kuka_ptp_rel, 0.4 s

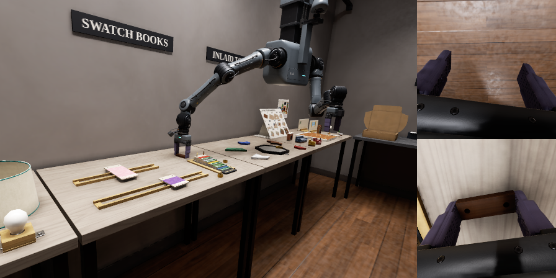R joints -11 71 -114 43 36 20 3, -95 -757 15, 0 -2 -100, -94 -34 1, 75. L joints 14 -6 -44 100 11 -115 33, 390 -44 223, 0 0 -100, 0 100 0, 94. Torso joints 567. Base. Camera 1057 -1362 382, -81 55 -20, 55 83 6

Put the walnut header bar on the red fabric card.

R: PTP_REL {A1 1.62, A2 3.26, A3 -1.02, A4 4.75, A5 -0.35, A6 -0.73, A7 -1.87}
R: GRIP(64.0)
L: PTP_REL {A1 0.02, A2 -0.06, A3 -0.02, A4 -0.08, A5 0.01, A6 0.04, A7 0.02}
